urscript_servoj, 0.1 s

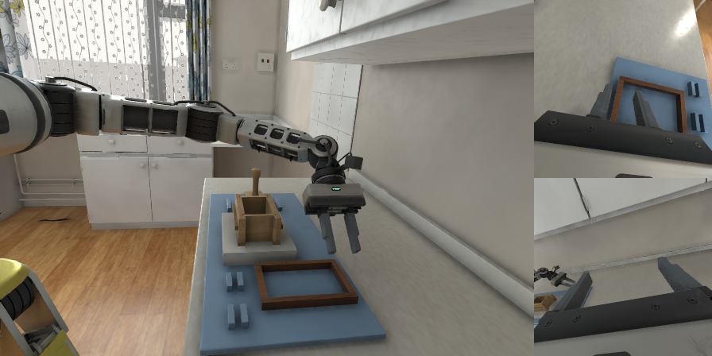R joints 1 51 64 121 -84 76 -10, 365 -437 376, 94 33 -7, 33 -94 -3, 110. L joints 83 33 -92 50 -44 62 -75, 624 157 86, 18 -73 -67, -97 -24 0, 36. Torso joints 429. Base. Camera 505 -344 370, -5 95 -31, 100 7 5
servoj([0.0131, 0.8988, 1.1215, 2.1193, -1.4745, 1.3199, -0.1673]) # right
rq_move(0) # right
servoj([1.4527, 0.5828, -1.6086, 0.8648, -0.7609, 1.0895, -1.3121]) # left
rq_move(171) # left
set_torso([0.429])
set_base([0.000, 0.000, 0.0000])

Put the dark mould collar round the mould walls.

servoj([0.0133, 0.8984, 1.1214, 2.1191, -1.4738, 1.3197, -0.1681]) # right
servoj([1.4451, 0.5606, -1.6043, 0.8224, -0.7601, 1.1101, -1.3434]) # left
set_base([0.000, 0.000, 0.0001])
